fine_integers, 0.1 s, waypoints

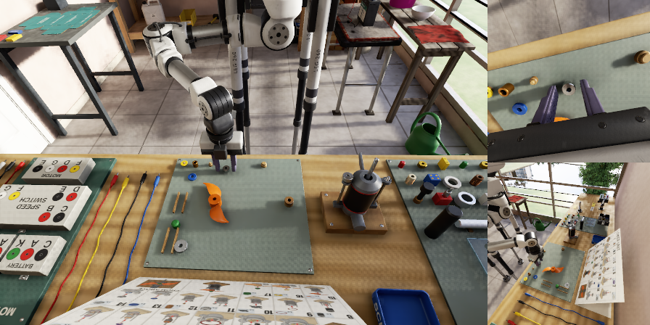R 583 -149 21, 1 -1 -100, -1 100 -1, 37. Base. Camera 1071 -28 582, -67 -9 -74, -7 100 -6
58283,-14888,2071,-191,31357,-83,3749,0,0,0

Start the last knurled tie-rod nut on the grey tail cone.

58266,-14901,2095,-37,31369,-82,1851,0,6,-4
